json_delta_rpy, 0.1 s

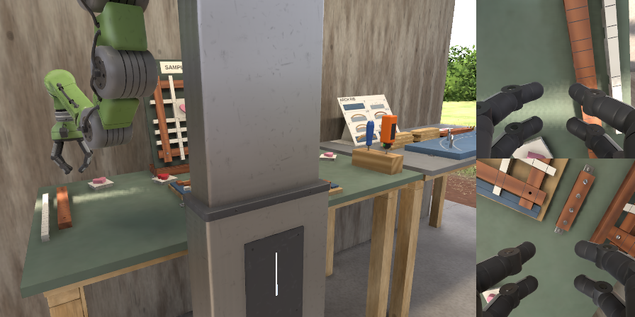R 502 -442 1101, 0 0 -100, 90 44 0, 35, tips 18 -25 146, 18 25 146, -18 25 146, -18 -26 146. L 470 305 965, -1 0 -100, 21 98 0, 22, tips 18 19 146, 18 -19 146, -18 -20 146, -18 19 146. Base. Camera -606 316 1210, 85 -47 -24, -49 -87 -3

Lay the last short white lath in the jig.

{"right": {"position": {"x": -0.1, "y": -0.4, "z": -0.1}, "grip": 0.27}, "left": {"position": {"x": -1.5, "y": 9.4, "z": -4.8}, "rotation": {"roll": 0.0, "pitch": 0.1, "yaw": 1.0}}}
